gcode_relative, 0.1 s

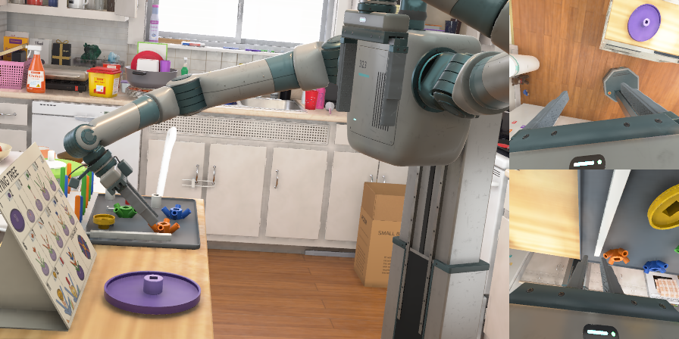R 534 -319 951, -67 21 -72, -30 -96 0, 30. L 403 380 1343, 0 0 -100, 0 -100 0, 128. Camera 1136 1488 1519, -43 -88 -22, -90 42 9

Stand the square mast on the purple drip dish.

T1 G91 G1 X6.1 Y-4.6 Z2.2 A-0.5 B-1.7 C0.0 S30.2
